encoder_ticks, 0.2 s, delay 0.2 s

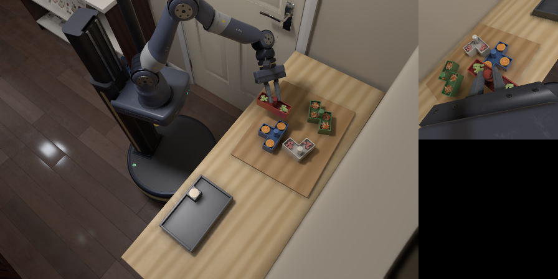R joints -26 39 84 -57 61 -69, 585 71 142, 45 -60 -67, -80 -60 0, 21. Torso joints 504. Base. Camera 713 -660 1175, -26 41 -88, 92 38 -9
1757,2491,3008,1400,2740,1258,21,504,0,0,2048

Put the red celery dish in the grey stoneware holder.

1876,2400,3145,1338,2642,1246,0,504,0,0,2048
